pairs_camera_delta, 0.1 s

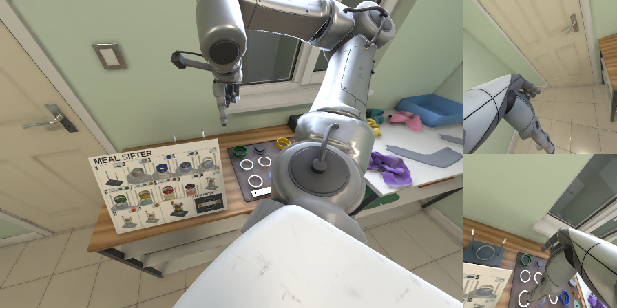R -20 -131 475, -1 71 71, 12 -70 70, 61, tips 10 -2 134, 16 104 135, 7 47 80, -11 44 71. L -622 291 65, 0 70 71, 78 44 -44, 104, tips 9 10 133, 25 -112 135, 6 -113 135, -11 -113 131. Base. Head -51 45. Camera 624, 0 -71 -71

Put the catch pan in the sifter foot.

R: position x=+52 y=-13 z=+17 rotation rx=-0.1 ry=+7.5 rz=+6.7 grip=+2 thumb thumb_x=+0 thumb_y=-1 thumb_z=+0 index index_x=+0 index_y=+1 index_z=+0 middle middle_x=+0 middle_y=+0 middle_z=+1 ring ring_x=+0 ring_y=+0 ring_z=+0 | L: position x=+0 y=+0 z=+0 rotation rx=-0.1 ry=-0.1 rz=+0.1 | base forward=+0 left=+0 turn_left=+0.0 | head pan=+0.2 tilt=+0.0
